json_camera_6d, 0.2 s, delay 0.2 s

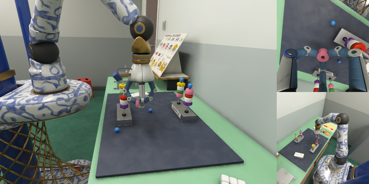R 7 44 547, -1 94 34, -7 -34 94, 26, tips 0 -21 132, 18 10 132, -18 10 131. Base. Camera 353, 2 -94 -35
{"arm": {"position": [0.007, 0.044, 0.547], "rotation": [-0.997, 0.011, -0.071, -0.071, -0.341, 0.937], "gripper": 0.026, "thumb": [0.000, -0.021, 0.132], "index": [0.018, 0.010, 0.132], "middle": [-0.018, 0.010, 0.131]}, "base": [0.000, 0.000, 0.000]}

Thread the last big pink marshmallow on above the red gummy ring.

{"arm": {"position": [-0.028, -0.038, 0.563], "rotation": [-0.996, -0.048, 0.070, 0.083, -0.343, 0.936], "gripper": 0.011, "thumb": [0.000, -0.018, 0.130], "index": [0.013, 0.007, 0.129], "middle": [-0.012, 0.007, 0.129]}, "base": [0.000, 0.000, 0.000]}
